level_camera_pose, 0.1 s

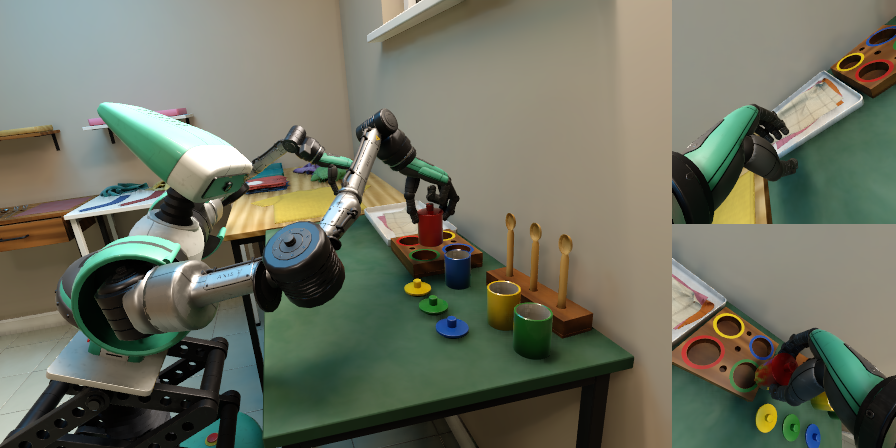R 169 270 807, 0 100 0, 99 0 17, 44, tips 15 16 124, 24 75 125, 6 77 125, -10 43 56, -22 42 51. L 9 287 1138, 18 98 2, -98 18 -11, 41, tips 14 -19 124, 21 -75 125, 4 -75 126, -13 -75 122, -28 -77 109. Base. Camera 1189, -4 31 95, 99 11 0
R542568452500600500599500517044t500500500i500500500m500500500r500500500l500500500 L502572535518598502402518489041t500500500i500500500m500500500r500500500l500500500 B500500500

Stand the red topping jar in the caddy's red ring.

R540569460500600501599500517030t501521496i499490498m500489497 Lm500501500l500501500
